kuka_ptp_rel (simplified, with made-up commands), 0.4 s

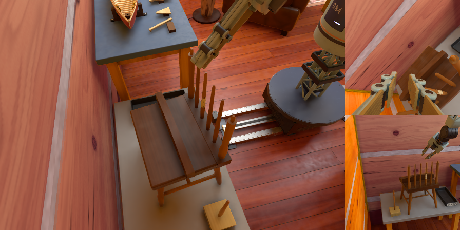R joints -23 37 120 12 -25 59, 866 324 1033, 71 20 -68, -48 -57 -67, 30. Torso joints 156. Base. Camera 1014 728 1398, -7 -57 -82, -97 22 -6

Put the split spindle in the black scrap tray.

PTP_REL {A1 -3.15, A2 1.67, A3 9.43, A4 3.59, A5 -19.93, A6 -12.94}
